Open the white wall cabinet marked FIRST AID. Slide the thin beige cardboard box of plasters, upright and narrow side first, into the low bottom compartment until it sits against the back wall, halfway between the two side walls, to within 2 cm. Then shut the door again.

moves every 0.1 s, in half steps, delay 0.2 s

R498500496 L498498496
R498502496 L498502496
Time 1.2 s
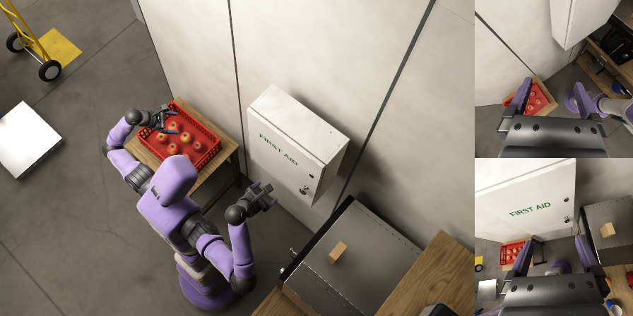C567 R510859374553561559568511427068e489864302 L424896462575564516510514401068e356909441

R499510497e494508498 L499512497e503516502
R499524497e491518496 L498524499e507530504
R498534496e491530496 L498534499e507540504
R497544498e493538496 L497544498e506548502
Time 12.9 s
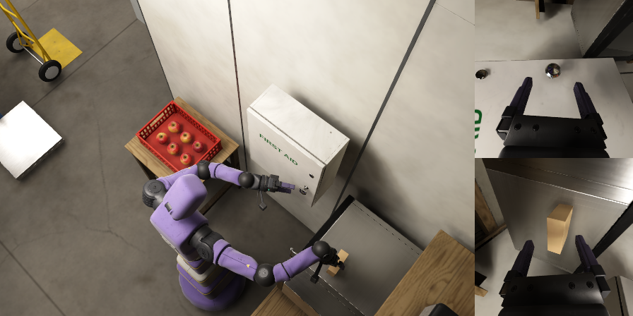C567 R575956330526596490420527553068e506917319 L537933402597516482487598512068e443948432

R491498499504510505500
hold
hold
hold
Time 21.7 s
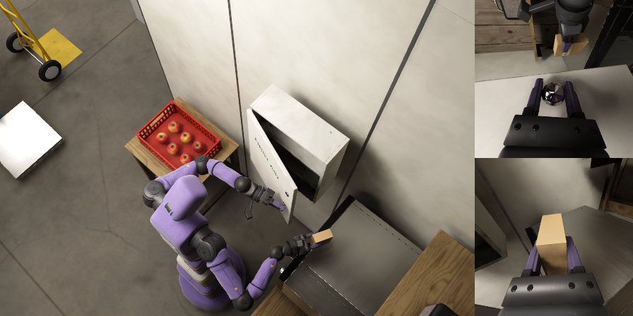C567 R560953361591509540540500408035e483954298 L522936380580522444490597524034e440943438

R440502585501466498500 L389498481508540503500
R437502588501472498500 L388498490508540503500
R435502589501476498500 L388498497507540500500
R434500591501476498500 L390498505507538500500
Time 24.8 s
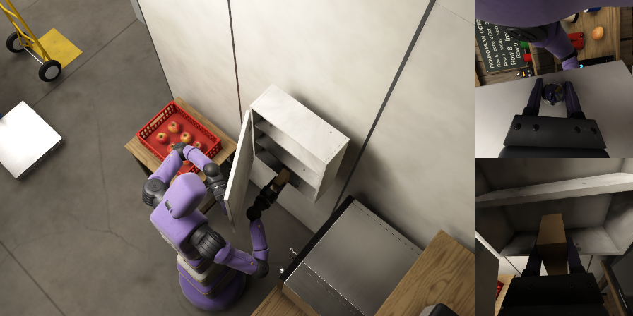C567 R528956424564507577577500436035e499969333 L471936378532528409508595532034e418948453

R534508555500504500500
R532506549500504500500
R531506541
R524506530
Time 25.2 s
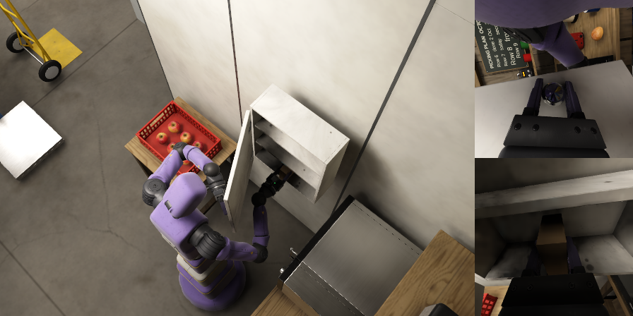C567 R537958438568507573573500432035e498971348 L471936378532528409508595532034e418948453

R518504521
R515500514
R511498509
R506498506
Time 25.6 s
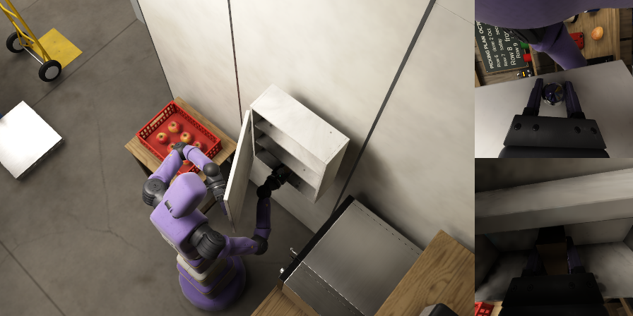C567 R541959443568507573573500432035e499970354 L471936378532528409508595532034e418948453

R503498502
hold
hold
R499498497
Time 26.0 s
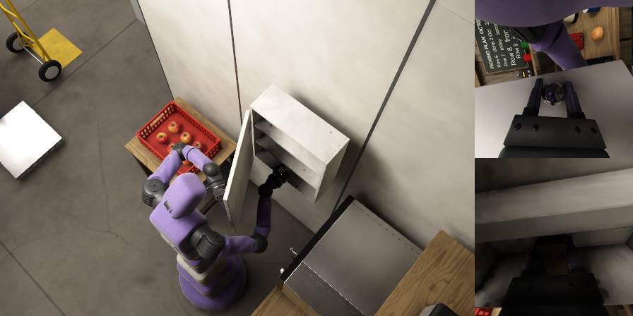C567 R542959444568507573573500432035e499970355 L471936378531528409508594532034e418948453

hold
hold
hold
hold
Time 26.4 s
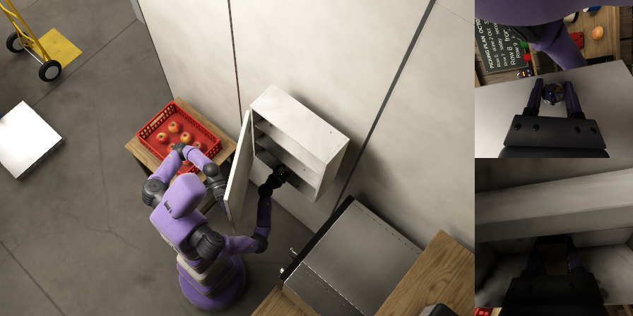C567 R542959443568507573573500432035e499970355 L471936378532528409508594532034e418948453

R497498498
hold
hold
hold
R498498496500500500519
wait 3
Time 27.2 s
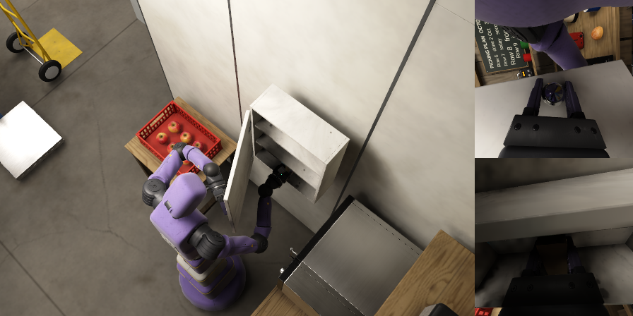C567 R542959443568507573573500432042e499970354 L471936378532528409508594532034e418948453

hold
L496494495
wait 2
R491496492
R477496473
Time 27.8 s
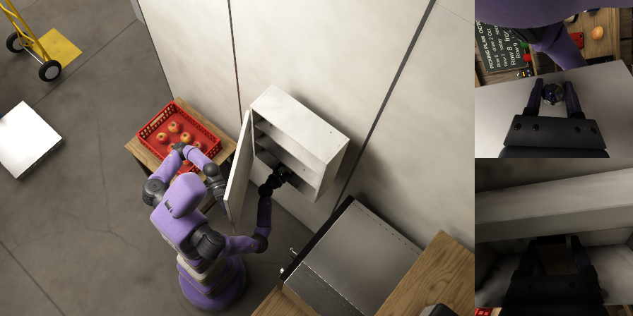C567 R542959443568507573573500432054e499970354 L471936378532528409508594532034e418948453

R463496455500498500500
R454494442
R454494442500496500500
R465496454
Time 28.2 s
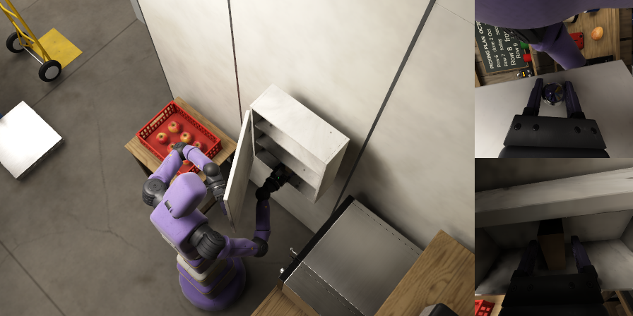C567 R535959435567507574574500433054e499971346 L471936378531528409508594532034e418948453

R479498470
hold
hold
hold
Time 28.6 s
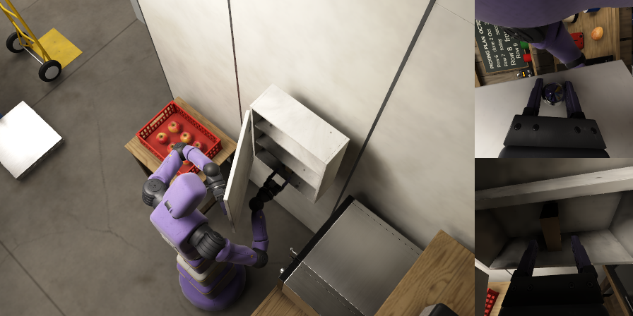C567 R531959428566507575575500434054e498971339 L471936378531528409508594532034e418948453

hold
R504500486503498499500 L500494496500498500500
R516504472504496500500 L510494492500496500500
R534510451505496503500 L534494488500486500500
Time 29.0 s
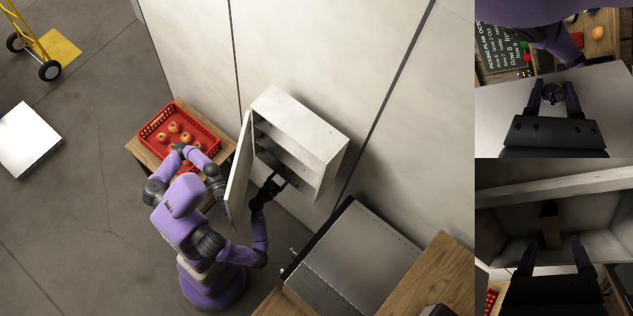C567 R531959428566507575575500434054e498971337 L471936378532528409508594532034e418948453

R552516431505494503500 L559494486497478501500
R561518416507494504500 L585494486497470501500
R566518409507492504514e488468430 L602494489494464501500
R563514405503492502500 L608494498493460500500
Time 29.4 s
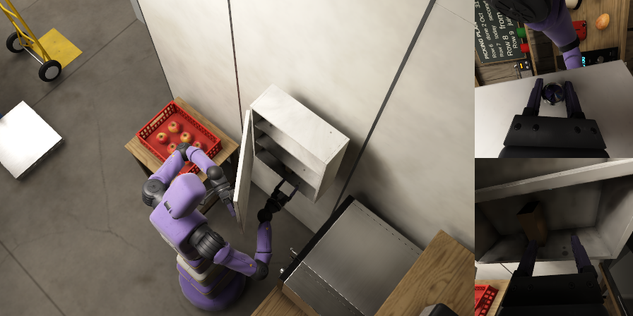C567 R542962414562505578578505438054e498964322 L484936375546528415503595533034e425945451

R557508401500494500500 L606494506493460500500
R550504399498494496500 L603494514492460497500
R547502397496494495500 L602494523492460497500
R543500404496494495500 L599494531491460496500
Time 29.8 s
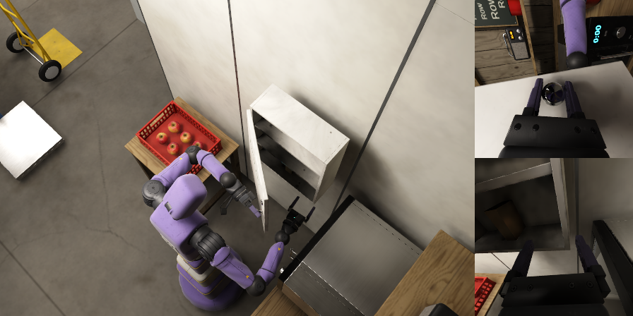C567 R556965392557505582582506443068e494957309 L509936376569526432493595530034e435940444

R537498417496496495500 L598494539491458496500
R525498440498498496500 L597494548492458495500
R511498464 L591494554492458495500
R503498485498500499500 L581494559492460495500
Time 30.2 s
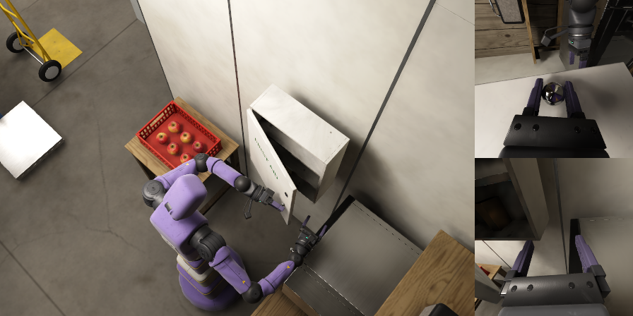C567 R565965374553505584584502446068e491954304 L535936386588524458485596524034e444939434

R496498495 L569492559492464495500
L550494549493470496500
L531494534493478496500
L510494518
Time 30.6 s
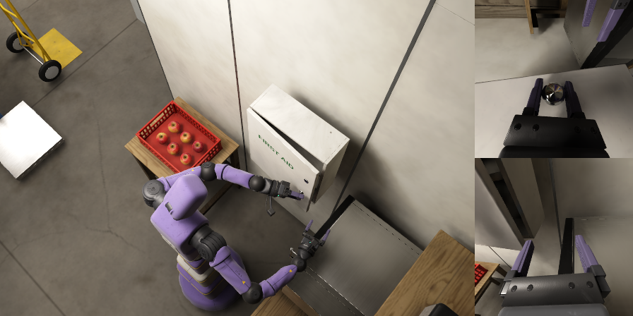C567 R566965373553506584584502446068e491953304 L549936396595522478482597519034e450937424

L495494504495494497500
L492494502
hold
hold
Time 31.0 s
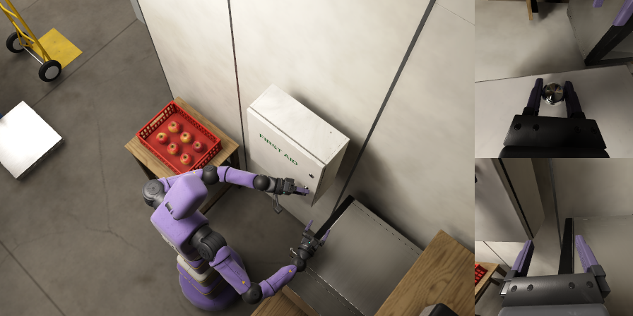C567 R566965372554506584584502446068e491954304 L552936398596521482482597517034e451936421

hold
hold
R493494500
R492494502
hold
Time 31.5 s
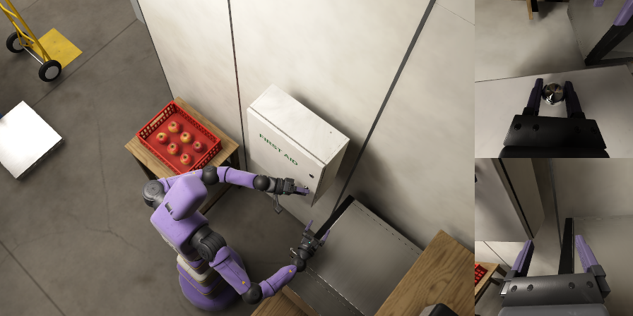C567 R566965372554506584584502446068e491953304 L552936398596521482482597517034e451936421

hold
R493496500 L491498499500500500500
hold
hold
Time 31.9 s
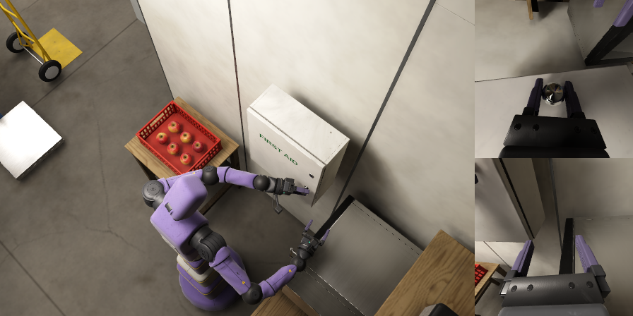C567 R565965373554506584584502446068e491953304 L552936398596521482482597517034e451936421

hold
hold
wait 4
L491498499500500500534
hold
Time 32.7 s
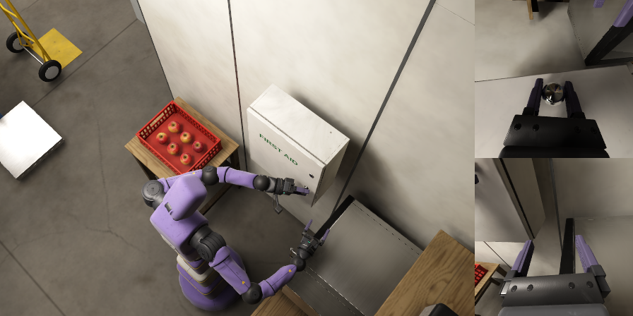C567 R565965373553506584584502446068e491953304 L552936398596521482482597517034e451936420

hold
hold
hold
hold
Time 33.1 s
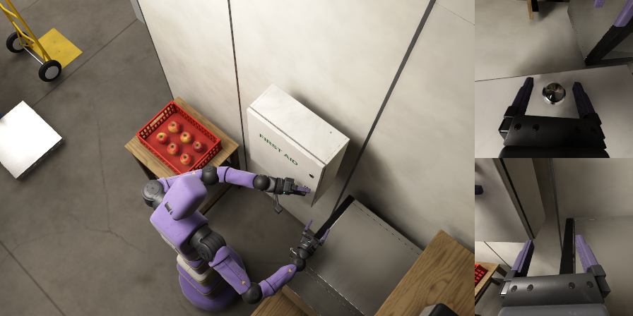C567 R565965373553506584584502446068e491953304 L552936399596521482482597517068e451936420

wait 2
L488498500
L483494501498500499500
L471492500497500498500
L453490503
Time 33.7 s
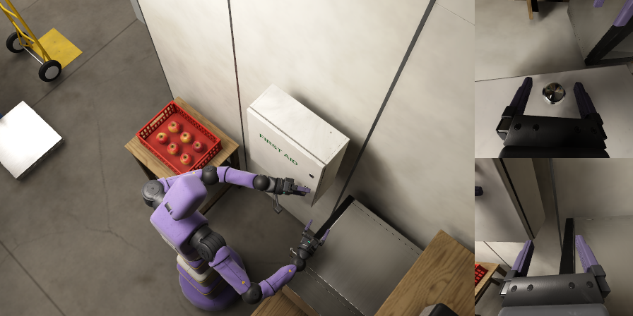C567 R565965373554506584584502446068e491953304 L551935399596520482482597517068e451936422

L431490496500500504500
L417490478502502511500
L414494457505506518500
L420500436505506525500
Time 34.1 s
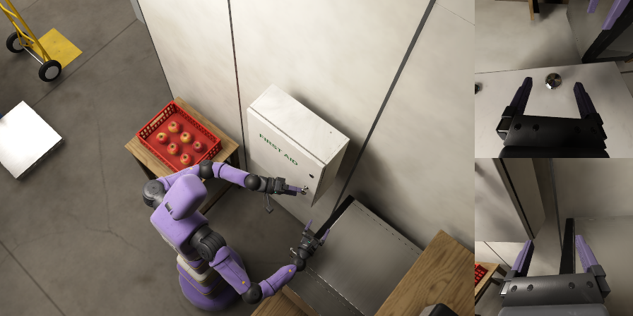C567 R565965373553506584584502446068e491953304 L538933397596523482480597516068e446941431

L434504436505506525500
L454504454505506518500
L472502473502504511500
L486500489501502506500
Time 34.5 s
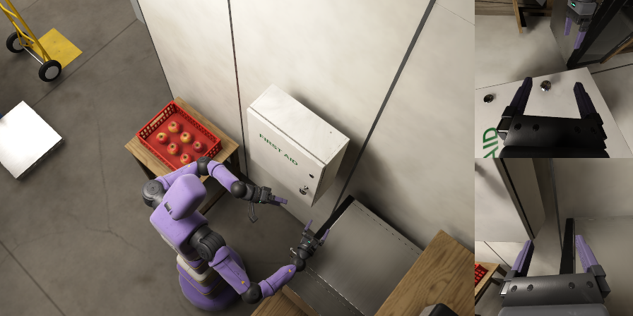C567 R565965372553506584584502446068e491953304 L525934386590538480466592521068e445938432

L492498497
hold
hold
hold
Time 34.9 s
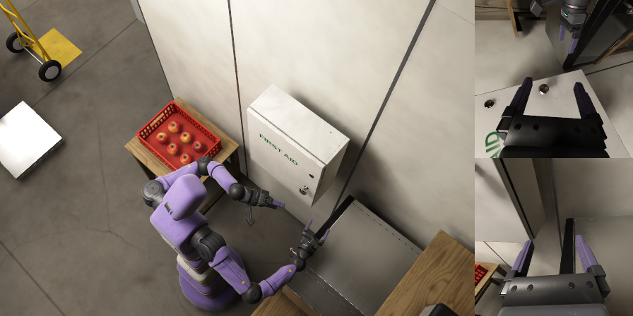C567 R565965373554506584584502446068e491953304 L524934384589541479464591522068e446937432

hold
hold
hold
hold
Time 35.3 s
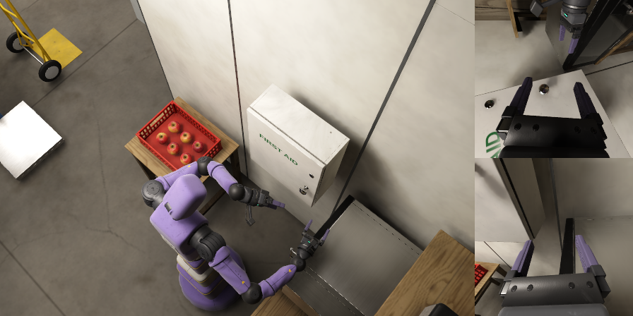C567 R565965373554506584584502446068e491953304 L524934384589541479464591522068e446937432

hold
hold
hold
hold
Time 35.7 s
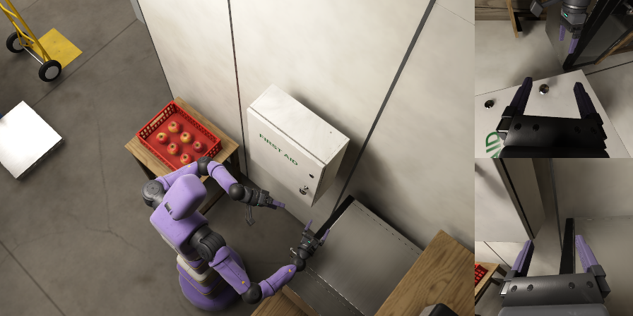C567 R565965373554506584584502446068e491953304 L524934384589541479464591522068e446937432

done
